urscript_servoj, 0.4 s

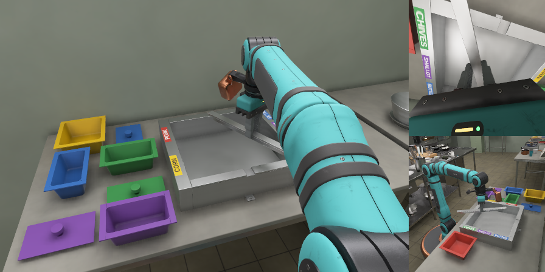R joints 17 -12 104 0 88 -43, 515 -140 152, 0 0 -100, -44 90 0, 22. Camera -59 189 585, 79 -25 -57, -31 -95 -1
servoj([0.2986, -0.2028, 1.8086, 0.0003, 1.5375, -0.7504])
rq_move(205)

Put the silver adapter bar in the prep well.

servoj([0.1940, -0.1054, 1.7341, 0.0057, 1.5045, -0.2064])
rq_move(255)
